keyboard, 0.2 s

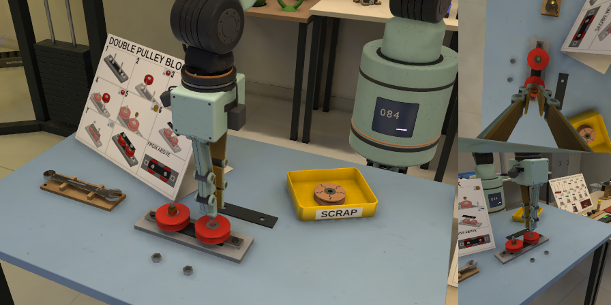R -32 532 710, 0 100 0, 43 0 90, 18. Camera 635, 0 52 86, 100 0 0

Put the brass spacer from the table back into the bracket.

> f5 s1 x6
